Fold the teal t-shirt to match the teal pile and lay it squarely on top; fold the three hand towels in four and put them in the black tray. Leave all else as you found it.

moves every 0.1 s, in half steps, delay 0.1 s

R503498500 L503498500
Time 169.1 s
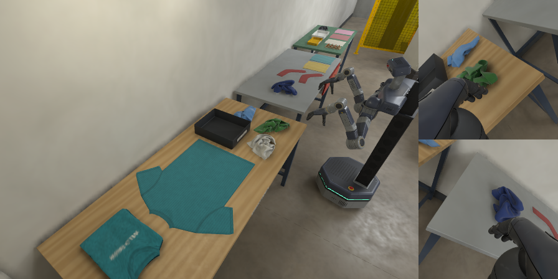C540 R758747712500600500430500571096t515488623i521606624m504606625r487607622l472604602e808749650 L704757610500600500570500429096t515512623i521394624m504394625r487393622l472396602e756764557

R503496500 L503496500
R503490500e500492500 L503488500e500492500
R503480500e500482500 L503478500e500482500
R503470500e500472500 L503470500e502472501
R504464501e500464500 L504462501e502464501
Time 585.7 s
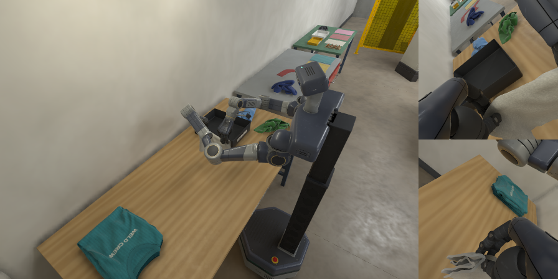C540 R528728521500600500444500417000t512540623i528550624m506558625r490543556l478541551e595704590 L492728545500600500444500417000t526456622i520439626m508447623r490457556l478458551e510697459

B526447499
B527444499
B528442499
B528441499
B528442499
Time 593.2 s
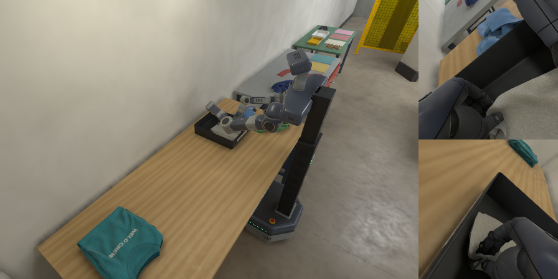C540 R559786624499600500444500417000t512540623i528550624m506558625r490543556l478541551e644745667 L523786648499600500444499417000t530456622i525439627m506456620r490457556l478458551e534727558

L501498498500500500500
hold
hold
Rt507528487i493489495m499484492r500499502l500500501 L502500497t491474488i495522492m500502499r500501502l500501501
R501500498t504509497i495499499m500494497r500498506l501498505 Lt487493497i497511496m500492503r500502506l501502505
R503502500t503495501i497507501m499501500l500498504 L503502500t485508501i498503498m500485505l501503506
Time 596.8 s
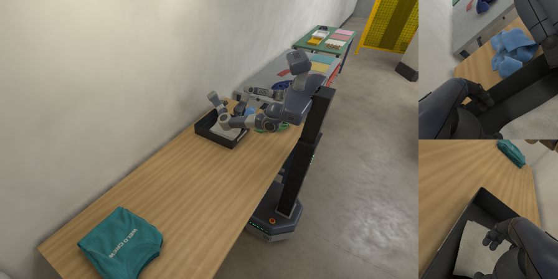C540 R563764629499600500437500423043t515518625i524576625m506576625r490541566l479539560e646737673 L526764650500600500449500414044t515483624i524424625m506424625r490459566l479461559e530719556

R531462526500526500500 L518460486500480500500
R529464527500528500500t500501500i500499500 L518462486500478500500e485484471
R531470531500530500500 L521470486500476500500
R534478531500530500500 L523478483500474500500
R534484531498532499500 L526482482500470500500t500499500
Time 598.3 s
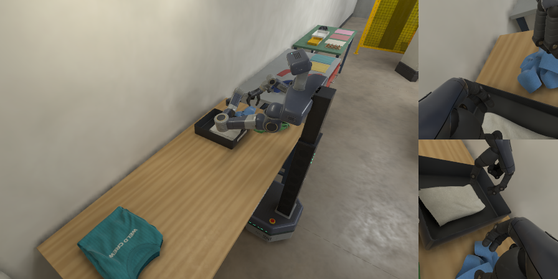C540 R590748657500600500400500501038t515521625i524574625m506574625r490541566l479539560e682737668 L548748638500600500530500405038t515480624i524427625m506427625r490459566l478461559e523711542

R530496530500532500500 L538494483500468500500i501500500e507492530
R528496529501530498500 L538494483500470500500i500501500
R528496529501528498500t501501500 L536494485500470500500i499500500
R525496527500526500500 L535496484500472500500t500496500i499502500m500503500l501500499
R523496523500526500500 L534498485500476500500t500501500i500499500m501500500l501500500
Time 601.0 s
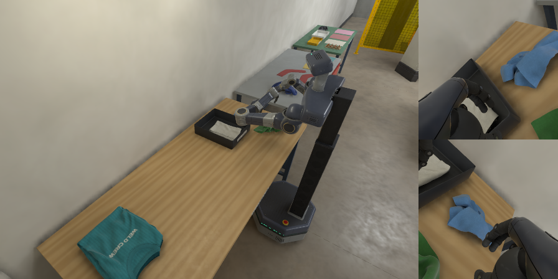C540 R633747667500600500412500548037t515521625i524573625m506573625r490541566l479539560e721739657 L595746627500600500572500430036t515479624i524427625m506427625r490459566l479461560e558709555

B455477500
B463481500
B474486501
B486492500
hold
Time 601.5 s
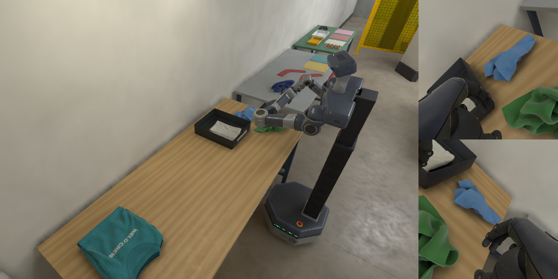C540 R659746664499600500412500548037t515521625i524573625m506573625r490541566l479539560e745738654 L621746623500600500572500431036t515479624i524427625m506427625r490459566l479461560e583709551

hold
hold
hold
hold
hold
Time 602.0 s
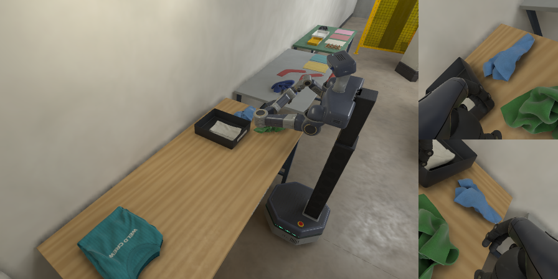C540 R658747664500600500412500548037t515521625i524573625m506573625r490541566l479539560e747738654 L620747624500600500572500431036t515479624i524427625m506427625r490459566l479461560e584709551

hold
hold
R498502499498508499500i500499500m500499500 L492502497500498500500
R498504499497518498500t500501500i500499500 L487504498500496500500
R498504499497522498500m500499500 L484508498500494500500t501495500i500502500m500503500r500500499l500500499
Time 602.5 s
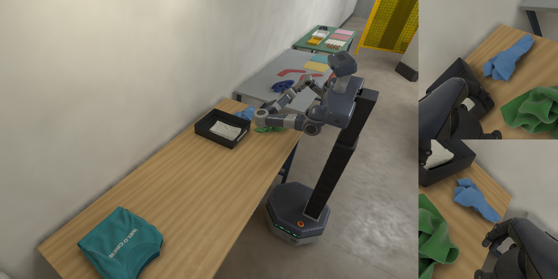C540 R659747665500600499414501550037t515521625i524573625m506573625r490541566l479539560e747739654 L620747624500600500572500431036t515479624i524427625m506427625r490459566l479461560e584709551

R498506499496524495500 L484510498500494500500t500499500m500501500r500500501l499500500
R496508499496526495500i500499500m500499500 L483512500500494500500t500497500m500502500r500501500
R494510498496528495500t500501500i501500500 L482514501502494501500t500501500m500499500r500500501
R494512498494528495500i500499500 L480516503502492501500l501500500
R496514499494530495500e476492519 L480518503500492500500t500501500m500501500
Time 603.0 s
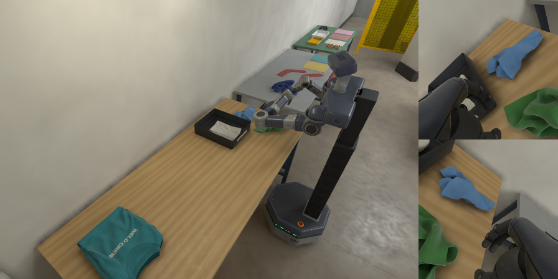C540 R658749665503600495426505567035t515522625i524572625m506572625r490541566l479539560e741738658 L616750624500600500576500435032t515476624i524429625m506429625r490460566l478461559e584711549

R496516499495532494500m500499500e479480524 L480520503500492500500m500501500
R495516496495532494500t500501500m500499500e478470529 L480520503500492500500
R495516496495532494500t500506499i500498500m500498500r500500499l500500499e478470529 L482522504500492500500t500496500i500502500m500502500r500500499l500500499
R495518496495534494500t500501500i500499500m500499500r500500501l501500500e477470527 L484526505500492500500t500501500i500499500m500501500r500500499l500500501
R495520496494534495500r500500501e477472523 L486526509502492501500t500496500i500502500m500502500l500500499
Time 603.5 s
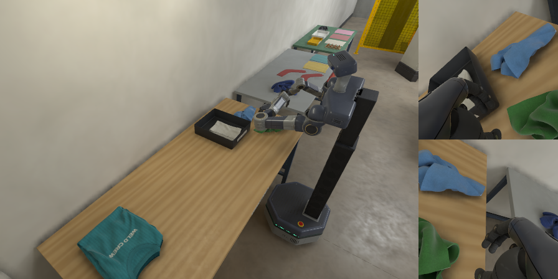C540 R657754665506599488450514585032t515523625i524571625m506571625r490541566l479539560e735733665 L610755626500600500581500441032t515477624i524429625m506430625r490460566l479461559e584714548

R495522496491534498500e481478518 L486528509502492501500t500501500i500500501m500499500r500500501l500500501
R495524494491532498500e481482516 L488530509502492501500i500501500
R493524492491532498500e479484514 L488532509502492501500
R493524490490532500500e480486513 L489532512502494501500
R493526490492530501500e483488510 L490534513502494501500i500499500l500500499
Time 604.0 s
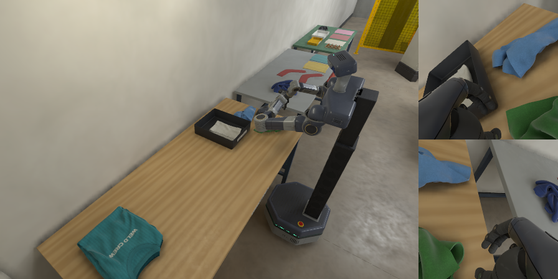C540 R655760664504598479480522596031t515524625i524570625m506570625r490540566l479539560e730727670 L606764629499600500585500447030t515476624i524430625m506430625r490460566l479461560e585717549

R491526488493528500500e482486511 L492536511500494500500
R492526487493528500500e480486510 L493534510502494501500
R494526488493526500500e483486510 L494534511502494501500
R494524488493524500500e483486510 L496532512502494501500
R493522490493522500500e483484510 L497530510502494501500
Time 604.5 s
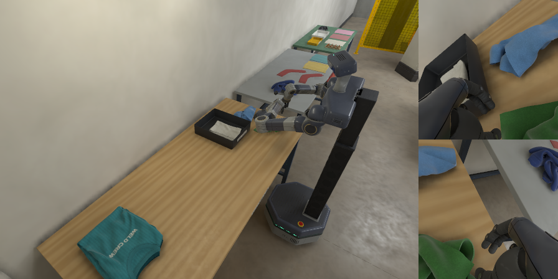C540 R652769661496595470510530595031t515524625i524570625m506570625r490540566l479539560e726723672 L603775633499600500588501453031t515476624i524430625m506430625r490460566l478461559e588722552

R494518491494520501500e487484508 L498526509500496500500
R498510493497512500500e492492504 L499514504
Re493494502
hold
L500498497
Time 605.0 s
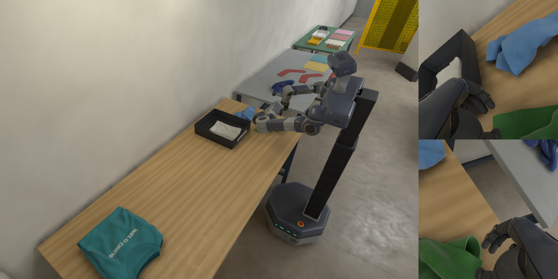C540 R651773659492594467523534591031t515524625i524570625m506570625r490540566l479539560e723720674 L603780636499600500590501456031t515476624i524430625m506430625r490460566l478461559e590724554

hold
hold
R499514494497500500500 L501516496
R498528493494502501500 L502534497500502500500
R498532493493504502500 L502540497e505514496
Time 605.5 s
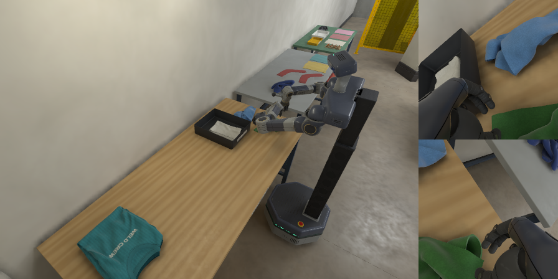C540 R651774659492594466523535591031t515524625i524570625m506570625r490540566l479539560e723721674 L603782636499600501590502456031t515476624i524430625m506430625r490460566l478461559e591725554

R499532492493504502500 L502538497502504501500e506512499
R499534492493502502500 L504538495e505514496
R498530493493502502500 L501536496500502500500
R499516494 L501522498
R500504497
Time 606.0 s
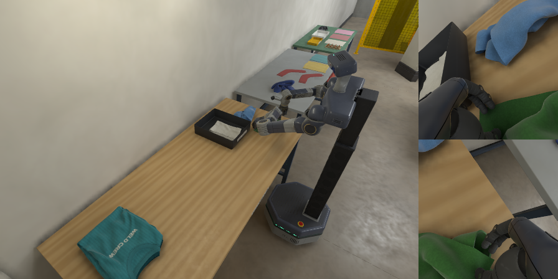C540 R650783657489591460525542587031t515524625i524570625m506570625r490540566l479539560e725726671 L603793635498600501588502453031t515476624i524430625m506430625r490460566l478461559e592729553

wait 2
Lt501500501
L501506496
R501500498497500500500t500504499i500499500m500499500 Lt501497500i500502500m500502500r500500499
R501502498490500503500t500508498i500497499m500497499r500500498l500500498 L504506495t501489498i499506499m500506499r500500497l501500498
R501502498485500504500t501514497i499494499m500494498r500500497l500500497 Lt502480495i499510498m500510497
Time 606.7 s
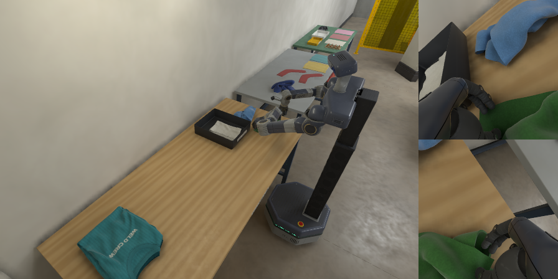C540 R650784657488590458525544586028t515526624i524569625m506569625r490540566l479539560e725727671 L603793635498600501588502453030t515476624i524431625m506431625r490460566l478461559e592729553

R500502500485500504500t501518495i499491498m500491497 L504506495t502478493i499511497m500510496r500500497l501500497
R500500497489500504500t502521492i499489497m500490496r500500497l500500497 L504504495t502484495i499509498m500508498r500500497
Rt501513495m500493498r499500497 L505502494t501495499i500505500m500504500r500500497l501500497
Rt500505498i500496499l501501498 L505502494i500505499r500500497
Rt500502500i500497500m500497500r500500497l501501498 L505504494t500499500i500504499m500502500r500500497l500500498
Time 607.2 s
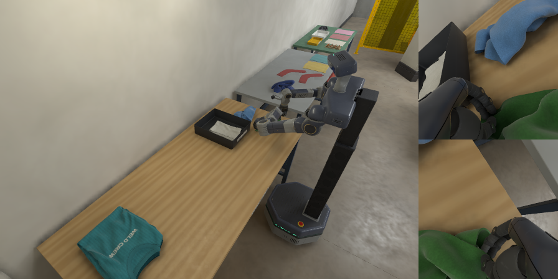C540 R650785657485585449523553582000t517545619i523560623m506560622r490540561l479539555e729729669 L604793635498600501588502453003t516458621i523439624m506441623r490460561l479461555e592729553

R500500497t500503500i500496500m500496500l500501498 L506504495t500501501i500503500l500500498
Rt499502500i500497500m500497500r500501497l500500498 L506504495t500503502i500501501m500500501r500499497l500499498
R501498496t499502500i499496499l500501498 L506504495t500501501i500502500m500501501
Rt499500501i500497500m500498500r500501498 L506504495t500501501l500499499
R499498494t500509497i499493498m499493498r500501499 L508504493t501492497i499508498m500506498r499498500l500499500
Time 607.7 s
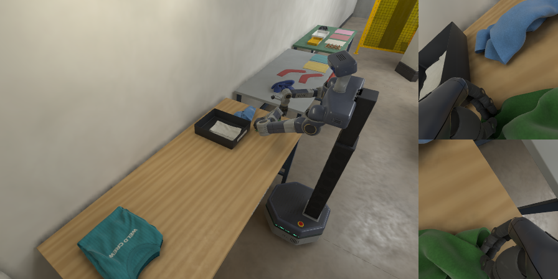C540 R650785656485585449523553582000t517544620i523559624m506559623r490541558l479540552e729729669 L604793635498600501588502453003t516459622i524440625m506441624r491459557l479460552e592729553

R499496494t502522489i498486495m499487494 L512504491t503479490i498514495m499512494
R499496494t503528484i497483493m499485492r499501500 Lt504471484i497518493m499516492
Rm499486492r499501499l500501500 L505504494r500499499l500499500
R500498497i497483493l500501499 L504504495t504471484i496517493m498515493l500499499
R500496497t503527484m500489494r500501499 Lt504470483m497516492
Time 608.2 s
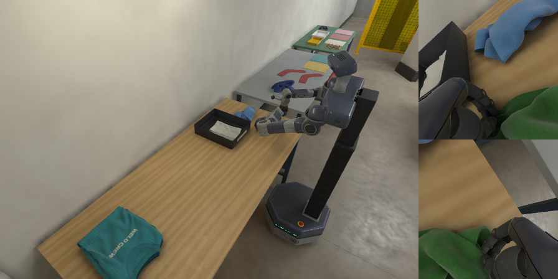C540 R649784656485585449523553582000t517546620i523558624m505552621r490542557l478542552e728729669 L606793634498600501588502453000t516457622i524443625m508444623r490457557l478459552e593730553

Ri498482492m501490495 Li496518492m499516492r500500499
Ri498481492m500489495
R500498497t501528484 Lt503476486i498515493m500513493
Rt501528484m496488494 Li498517492
Ri496480492 Lm497513493
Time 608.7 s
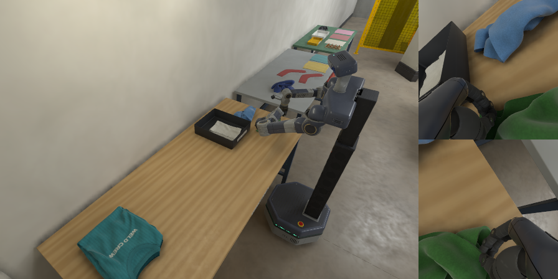C540 R649784655485585449523553582000t520546621i524558625m509552622r490543556l478542551e728729669 L606793634498600501588502453000t518451619i522446624m508448622r490457556l478458551e593730553

Rt501529483
R501498498m496487493
Rt499529483m497488493 Lt504475485m500513493
R499490504503494500500 L499496494
R498478513511484498500 L500482497
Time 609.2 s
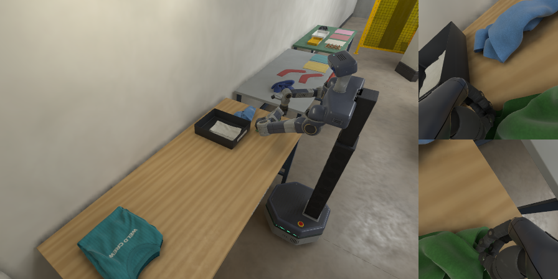C540 R649783656486585450523552582000t522548621i530555625m506549622r490543556l478542551e728729669 L606793634498600501588502453000t515451620i520445624m504450622r490457556l478458551e593730553

R497470520517478498500m500490494 L502468501
R499468522520474497500i489482492m500493496e488460519 L504460501e492480507
R500468523520474497500e492458517 L504460501e492478507
R499468522517474498500t501522486i492479491 L503460500e494480505
R498474513513480500500i497475489 L503470500i499519491
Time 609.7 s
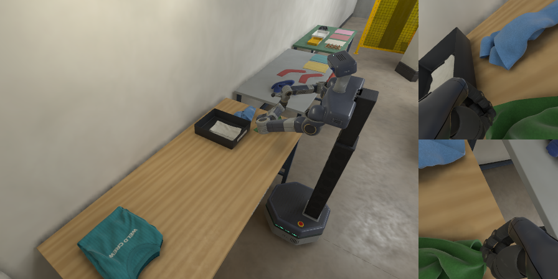C540 R649776663498592462504538592000t518554618i521561627m505543618r490543556l478542551e726720673 L607784635498600501588502453000t515449619i520445625m504454621r490457556l478458551e591726554

R499488504 L500486500t500509506i504501501m502495505r500503510l501503509
L501496498t499508506i501503501m502496505
R501500498501500498500m500496498 Lt499509504i497501500m501493504
Lt500489494i496513495m500504497r500499500l500499500
Lt502477487i495519492m499510494r500500497l500500497
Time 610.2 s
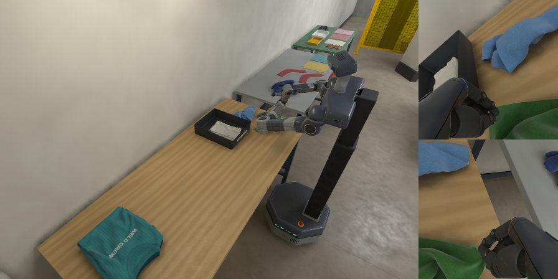C540 R649774665501594466498534594000t522555618i526561627m505539617r490543556l478542551e726717674 L607781635498600501588502453000t517450622i525445626m506453623r490460566l479461560e591724554

Lt501486493i496514494m500506497r500500497l501500497
Lt499496498i495506498m499501500r500500497l501499497
Lt498502500i497501500m500497502l500500498
Rt499520487 L500504497500502500500t498507501i500499500m500492504r500500501l500500501
L500508497500506500500t498515503i501495501m500486506
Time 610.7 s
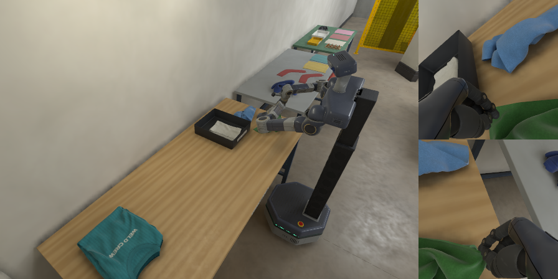C540 R649774665501594466498534594000t521556618i526561627m505539617r490543556l478542551e726717674 L607781635498600501588502453000t516446620i525450625m505459620r490460561l479461555e591724554

L498508499500506500500t497524504i501486503m499483506r500499503l500500503
L498508499500506500500t497520504i501491502m499482507r500500502
L500508497502506501500t496523503i500488501m499483505r500500502l500500502
L500508497502504501500t499508501i499496500m500492502r500500502
L500508500501504498500t500510500i499491499m501489500
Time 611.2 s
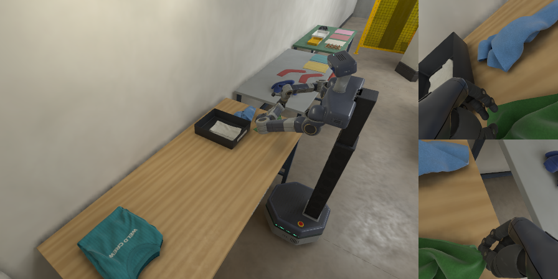C540 R649774665501594466498534594000t521556618i526561627m505539617r490543556l478542551e726717674 L606784635498600501585502448017t513470623i526436627m504439625r490460565l479461559e590725553

L498508499501506498500t501504501i499497499m501494500
L500508497500506500500t501509501i499492499m501490500
L500506497500506500500t501506501
hold
Lt501501500i499499499m501499499
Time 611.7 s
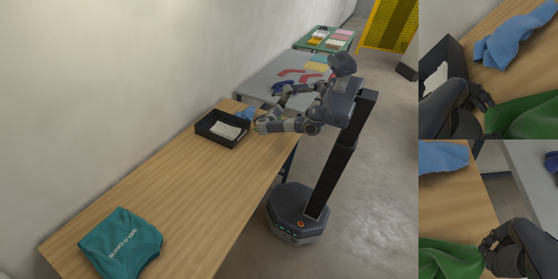C540 R649774665501594466498534594000t521556618i526561627m505539617r490543556l478542551e726717674 L606786635499600501583502444038t514480624i524427626m505427626r490460566l479461559e590726551

hold
hold
L500514500500504500500t500498500m500501500
L500528500500508500500t500493499i500503500m500503499r500500499l500500499
L498532499500508500500t500498500i500500501m500501500r499500500l500501500
L497528500502508501500t501490499i500505500m500505499r500500498l500500499e500504497
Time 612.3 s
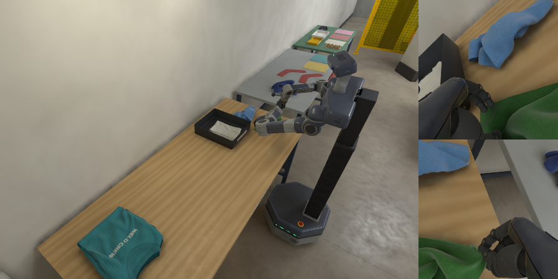C540 R649774665501594466498534594000t521556618i526561627m505539617r490543556l478542551e726717674 L606791636499600501580501441034t515477624i523427625m506428625r490460566l479461559e590728551

L498516499t500502501i500501500m500501501r500500501l500500501
Lt501496500i500503499m500502500r500500499l501500500
Lt501493499i500504499m500503499r500500497l501500497
Lt501495500i500503500m500502500r500500497l501500497
Lt501497500i500501500r500500497
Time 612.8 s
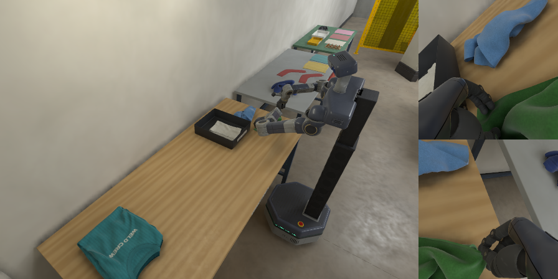C540 R649774664501594466498534594000t521556618i526561627m505539617r490543556l478542551e726717674 L606792636499600501579502438028t515474624i523431625m506431625r490460564l479461558e590728550

Lt501499500r500499497l500499498
Lr500499498
Lt500500501r500499500
L498508496m500499500r500500501l500500501
L501508496t500501501i500500501r500501505l500501505
Lt501497500m500502500l500501504
L502510494t501493498i500503499m500505499r500500501l500500501
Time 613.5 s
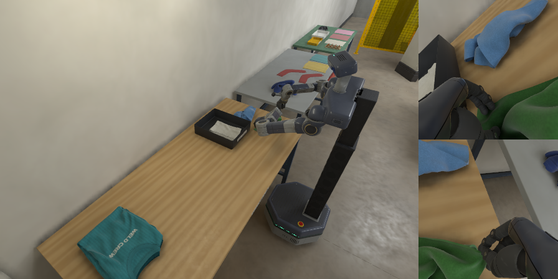C540 R649774664501594466498534594000t521556618i526561627m505539617r490543556l478542551e726717674 L606792636499600501579502438026t515473624i524432625m506431625r490460564l479461558e590728550

Lt502487497i499507498m500508498r500500497l501500497
L502508494t502486496i499507498m500507497
Lm500505498r500500497l501499498
L501506496t501492498i500505499m500504499r500500497l501499498
L502506494l500500498
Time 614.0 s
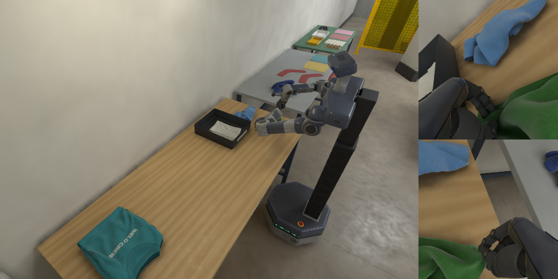C540 R649774665501594466498534594000t521556618i526561627m505539617r490543556l478542551e726717674 L607793636499600501579502438010t515463621i523436624m506440622r490460561l479460556e590728550

Lt501492498r500500497l500500498
L502506494i499506499m499503500l500500498
L503506492r500499498l500499498
L503506492t502492498i499507498m500504499
L504506491i499508498r499499499l500499499
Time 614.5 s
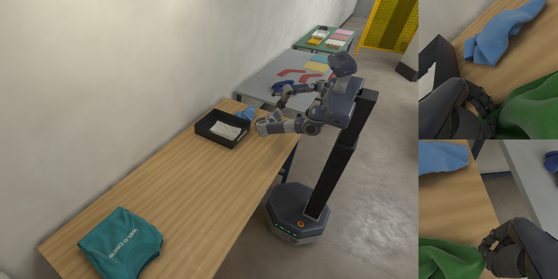C540 R649774665501594466498534594000t521556618i526561627m505539617r490543556l478542551e726717674 L607793635498600502579502438007t515461621i524436625m506441623r491459558l479460552e590728550

Lm500504499r499499499l500499499
L503506492t502493498m500505499
Lt502493498i498509498r500499499
Lr500499499
Lt502492498m499505498r500499499
Li499509497
hold
Lt503492497i499509497m500506498
hold
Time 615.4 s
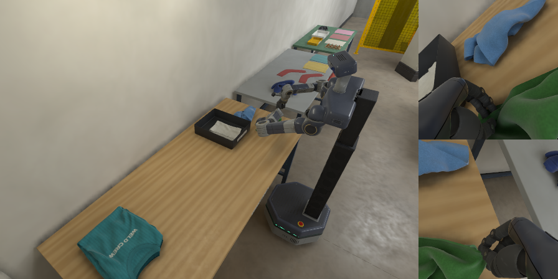C540 R649774665501594466498534594000t521556618i526561627m505539617r490543556l478542551e726717674 L608793635498600502579503438004t514459622i524438625m506441624r490457556l478458551e590729550

Li498508498
hold
L501502496
L501500496
L501500496t502491497
L501498496i498508497
L501496496
L501492496
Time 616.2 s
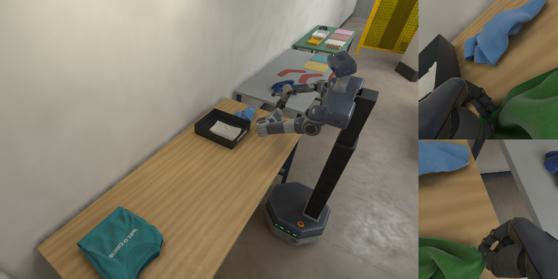C540 R649774665501594466498534594000t521556618i526561627m505539617r490543556l478542551e726717674 L608792634498600501579502438004t514460622i524439625m506442624r490457556l478458551e590729550

L500486497i499508498
L498478499
L496470499
L493464500t503490497m500506498
L490458500e490476500
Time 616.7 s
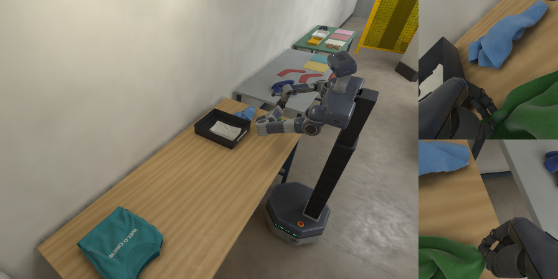C540 R649774665501594466498534594000t521556618i526561627m505539617r490543556l478542551e726717674 L607787634498600501579502439004t514460622i524440625m506442624r490457556l478458551e589727549

L491458498e490474500
L494472498t503489496i498508497m499507497
L498490499
hold
L500498497
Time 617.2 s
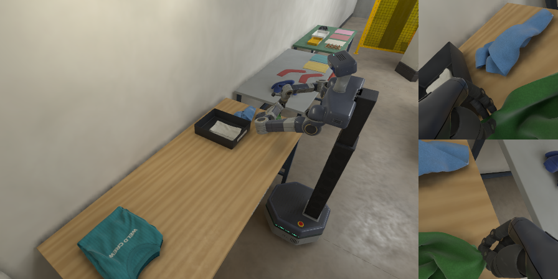C540 R649774665501594466498534594000t521557618i526561627m505539617r490543556l478542551e726717674 L605780635498600501579502439004t514460622i523440625m506443625r490457556l478458551e587723549

hold
R501496498 L500496497
R500488500504492501500 L501486496
R499476504506482502500 L500472493
R500466507508478503500 L502460491498498499500
R500462507509476502500 L501456488
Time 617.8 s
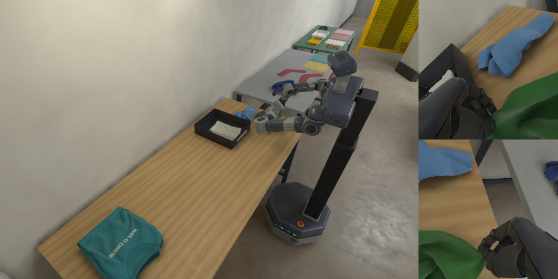C540 R649770666503595469490531595000t521557618i526561627m505539617r490543556l478542551e727715675 L605776634498600501579502439004t514460622i523440625m506443625r490457556l478458551e587721549

R498460509510472503500 L504450488500498500500e492476501
R498456509510470503500 L502448487e490472500
R497450508510468503500 L502444487498498499500e491474498
R495448506512468504500 L504442485498496499500e493474500
R494446505512468507500 L504440485e493474500
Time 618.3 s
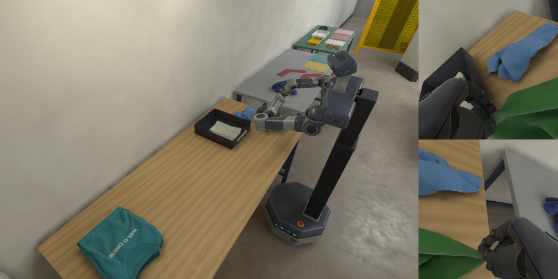C540 R648758669508598480463521590000t521557618i526561627m505539616r490543556l478542551e730707675 L606761631499600500580501440004t514460622i523440625m506443625r490457556l478458551e584715549

R490444503511468508500 L504438485502498501500e494472501
R492444501513468510500t503516489m500499500 L505438484502498504500e494472501
R492444501514468511500i495484492 L508440483502498504500e494470501
R493444502512470511500 L508442483502498504500
R492444504512472511500t504515490e524488491 L508442483504498505500
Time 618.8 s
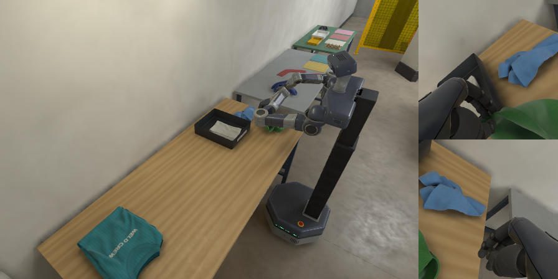C540 R646745671504600493438508578000t516561616i524551624m505539617r490543556l478542551e737701674 L607746628498600502581503442004t513460622i523440625m506443625r490457556l478458551e583707549

R490448503512474511500e519488492 L509446484502498504500
R492450501510474510500e516496492 L509450484502498504500
R492454501508478509500e512498494 L508454486503498502500
R494460501507482508500t503509494i498487493m500501500r500501498l500501499e511498496 L505460486503498502500e500464497
R497476500504488505500t501502499i499491495m499505502l500501498e505502496 L503476490
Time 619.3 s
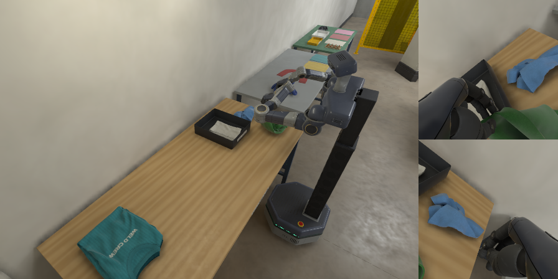C540 R643731673495600503420494560000t515561616i523552624m505539617r490543556l478542551e742699671 L609732625494600505582508444004t513460622i523440625m506443625r490457556l478458551e583700550

Rt500494504i499497498m499508504r500501498e501500498
R500498497t498486508i500504501m500511506r500501498l499501498 L501498498
Rt498482508i501505501m500512506r499500500l500500501
Ri501503501r500499503l501498503
Rr500498504l502498504
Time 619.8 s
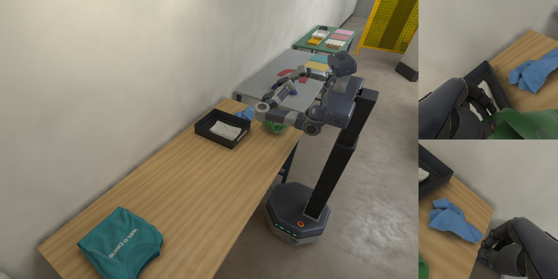C540 R643728674493600505418491556000t516559618i525552623m505545620r490544554l477543549e744698671 L609729624493600505583509444004t513460622i523440625m506443625r490457556l478458551e582697550

Rt497484506r500498504l501498504
Ri501502501r500499503
Rt496484505 L500498497
Rr500500501l501500501
Ri501502502r500500501
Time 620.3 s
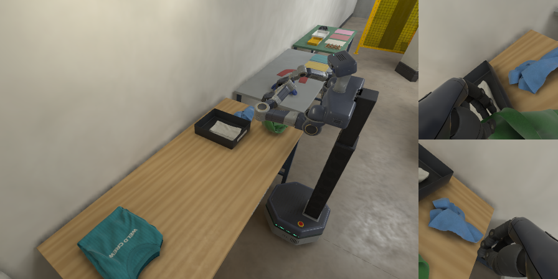C540 R643728673493600505418491556000t516558618i526552623m505545620r490541559l478540554e744698671 L609729624493600505583509444004t513460622i523440625m506443625r490457556l478458551e582697550

Rt495484505i501503502
hold
Ri501503501
Ri502503501m499509504
Rt494485505
Ri502504502
hold
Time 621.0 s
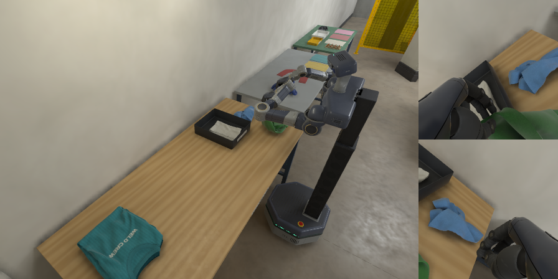C540 R643728673493600505418491556000t516556617i526552624m505545619r490542560l479541554e744698671 L609729624493600505583509444004t513460622i523440625m506443625r490457556l478458551e582697550

R501496496t494486504i501499501m500507504r500499506l500498505 L501496496
R501488496i499497500m500506504e499492502 L501490496e500490500
R500480497t495488503l500499504e499482502 L501480498e500480500
R501472498t496491502i498498499m500503502e497472500 L501470498e500470500
R502462497t500497501i498499500m500500501e497466500 L501462496e500466500
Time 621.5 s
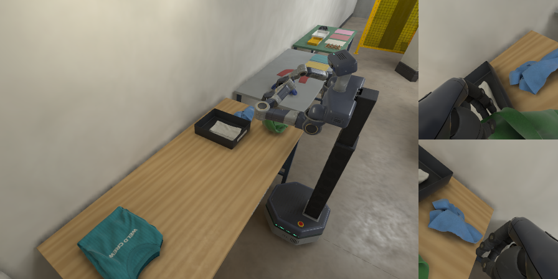C540 R643726673492600505418491556000t513542622i528553626m504553624r490540566l479539559e744696671 L609727624493600505583509444004t513460622i523440625m506443625r490457556l478458551e582694550

R502454497t501499501i498499500m501499500e496458502 L501456496e499460502
R501448496t502495501m501498500e496454502 L501450496e502456501
R500456497t503506498i498494498m500498498r500500499l500500499e496460502 L500456497e500460500
R500462497t504522490i496488494m500491494r500500497l501501498e496464502 L500462497e500464500
R500462497t506535482i494483491m499486491l501500497e497464500 L500462497e500464500
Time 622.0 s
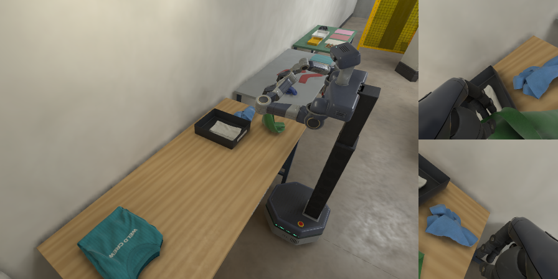C540 R643714673492600505418491556002t512535624i525551626m505553625r490541566l479539560e743685671 L609716624493600505583509444004t513460622i523440625m506443625r490457556l478458551e583683550

R501456498t505530483i495486492m499487492r500500497l501500497e497460500 L502456497e500462500
R502458497t504520490i496490495m498490495r500500497l501500497e497460500 L502458497e499460502
R502458497t502512494i499493497m496494497r500500497e497458500 L501460496e500460500
R501458496t502503498i501497499m499498499r500500497l500500498e497456500 L501458496e500458500
R500456497t502494502i502502501m503503502r500500497l500500498e496456502 L500456497e500456500
